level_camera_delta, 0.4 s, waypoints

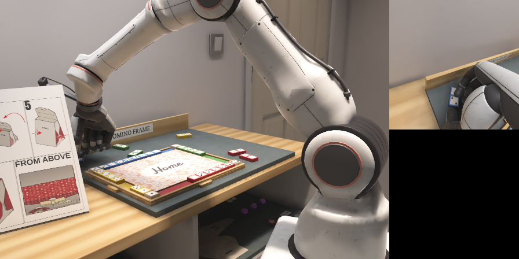R -345 345 1043, -28 95 -11, 8 13 99, 17, tips 24 39 154, 24 93 156, 9 62 105, -14 57 94, -30 56 85. Base. Camera 372, 0 24 97, 100 2 0

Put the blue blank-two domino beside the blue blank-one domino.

R508504499499500500501i499500500m500500500r500500500l500500499
